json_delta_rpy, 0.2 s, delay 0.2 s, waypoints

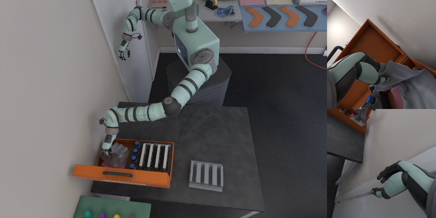R 426 -180 222, 0 0 -100, 88 47 0, 24, tips 13 21 105, 18 57 105, 4 58 105. L 673 416 132, 15 24 -96, -50 -82 -28, 0, tips 14 -30 106, 18 -42 105, 5 -39 106. Base. Camera 475 886 1010, -14 -58 -80, -94 33 -8

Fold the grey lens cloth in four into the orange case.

{"right": {"position": {"x": 0.0, "y": -0.7, "z": -0.1}, "rotation": {"roll": 0.0, "pitch": -0.1, "yaw": -0.2}, "thumb": {"thumb_x": 0.0, "thumb_y": -0.1, "thumb_z": 0.0}, "index": {"index_x": 0.4, "index_y": -0.4, "index_z": -0.3}, "middle": {"middle_x": 0.1, "middle_y": 0.5, "middle_z": -0.2}}, "left": {"position": {"x": -12.8, "y": -19.6, "z": -17.5}, "rotation": {"roll": -1.4, "pitch": 1.1, "yaw": -1.6}, "thumb": {"thumb_x": 1.7, "thumb_y": -24.6, "thumb_z": -10.0}, "index": {"index_x": -2.1, "index_y": 14.2, "index_z": -6.4}, "middle": {"middle_x": -0.7, "middle_y": 7.9, "middle_z": -4.7}}, "base": {"forward": 0.2, "left": -0.2, "turn_left": -0.1}}
